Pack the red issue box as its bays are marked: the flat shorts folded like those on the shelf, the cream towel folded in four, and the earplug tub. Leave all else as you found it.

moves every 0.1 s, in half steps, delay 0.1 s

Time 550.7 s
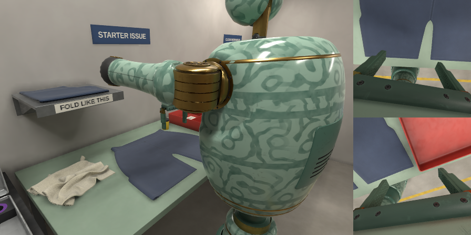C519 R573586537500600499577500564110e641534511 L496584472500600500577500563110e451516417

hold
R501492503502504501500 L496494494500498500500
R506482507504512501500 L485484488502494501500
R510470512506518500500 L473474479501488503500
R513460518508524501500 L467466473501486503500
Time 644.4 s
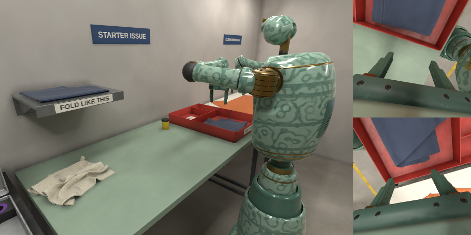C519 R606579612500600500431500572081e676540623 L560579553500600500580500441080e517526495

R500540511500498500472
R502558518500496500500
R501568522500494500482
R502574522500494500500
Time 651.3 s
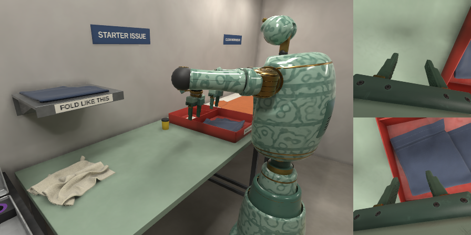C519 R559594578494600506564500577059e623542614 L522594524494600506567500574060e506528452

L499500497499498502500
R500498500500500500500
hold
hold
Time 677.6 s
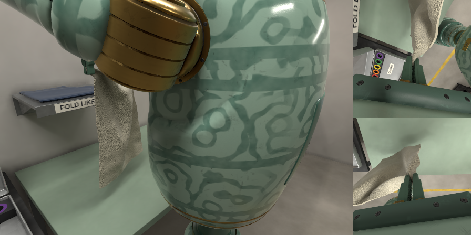C519 R458518454500600500549500587005e521465490 L435517406500600500586500448003e423463335

B499494498
B497489496
B496484495
B495479493
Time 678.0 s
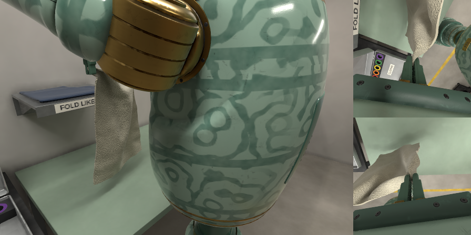C519 R460518456500600500549500587005e523465492 L436517408500600500585500448003e425463338

B495474492
B494470490
B493466489
B492463488
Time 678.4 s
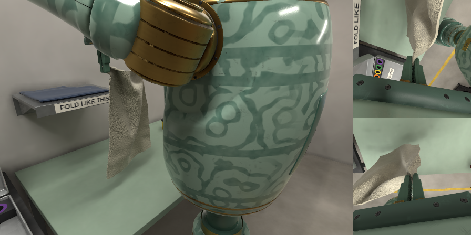C519 R469518466500600500552500586005e533465500 L444517419500600500584500446003e431463348

B491460487
B490457486
B489456485
B489454484
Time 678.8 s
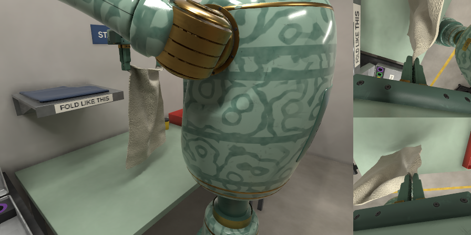C519 R486518483500600500555500583005e554465516 L460517437500600500582500442003e445463370

B489451484
B489451484
B489450484
B489450484
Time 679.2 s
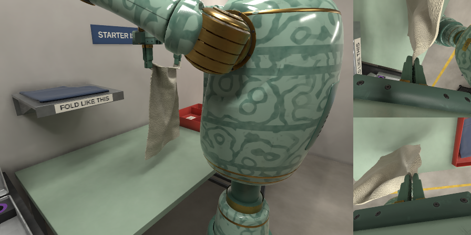C519 R506518501500600500559500581005e576465531 L477517457500600500579500439003e459463390

L501498498500502500500 B489451484
B489452484
B489453484
B490455485
